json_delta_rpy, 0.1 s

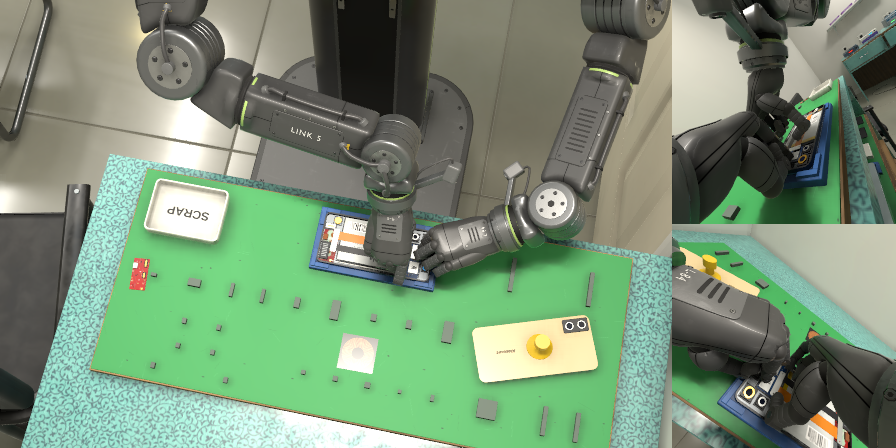R 414 157 34, -12 14 -98, 99 3 -11, 22, tips 13 15 91, 13 63 92, 5 37 62, -8 34 55, -18 33 50. L 407 181 35, 16 -49 -86, -44 74 -51, 0, tips 17 -37 67, 14 -43 105, 5 -36 63, -8 -34 55, -19 -33 50. Base. Camera 871 203 1462, -32 -10 -94, -22 98 -3

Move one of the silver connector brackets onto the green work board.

{"right": {"position": {"x": -0.6, "y": -0.9, "z": 0.4}, "rotation": {"roll": 0.1, "pitch": -2.3, "yaw": 0.0}}, "left": {"position": {"x": -0.6, "y": 0.0, "z": -0.8}, "rotation": {"roll": 0.2, "pitch": -0.1, "yaw": 0.0}}}
